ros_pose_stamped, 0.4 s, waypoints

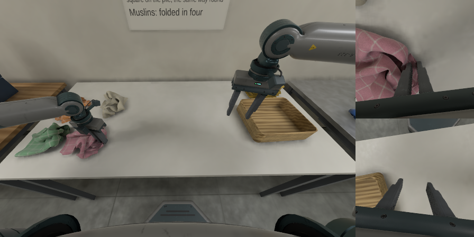R 468 -244 221, 0 0 -100, 26 96 0, 61. L 468 395 14, 0 0 -100, -18 -98 0, 13. Base. Head 0 49. Camera 132 0 576, 66 0 -75, 0 -100 0
right_pose: {position: {x: 0.4683, y: -0.2439, z: 0.2208}, orientation: {x: -0.133, y: -0.991, z: 0.000, w: 0.000}}
right_gripper: {position: 0.0610}
left_pose: {position: {x: 0.4676, y: 0.3947, z: 0.0144}, orientation: {x: -0.996, y: 0.091, z: -0.001, w: 0.002}}
left_gripper: {position: 0.0133}
base: {forward: 0.0000, left: 0.0000, turn_left: 0.000}
head: {pan: -0.001, tilt: 0.850}

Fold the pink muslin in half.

right_pose: {position: {x: 0.4684, y: -0.2437, z: 0.2209}, orientation: {x: -0.133, y: -0.991, z: 0.000, w: 0.000}}
left_pose: {position: {x: 0.4678, y: 0.3993, z: 0.0106}, orientation: {x: -0.996, y: 0.091, z: 0.000, w: 0.001}}
left_gripper: {position: 0.0030}
base: {forward: 0.0000, left: -0.0002, turn_left: 0.000}
head: {pan: -0.001, tilt: 0.848}
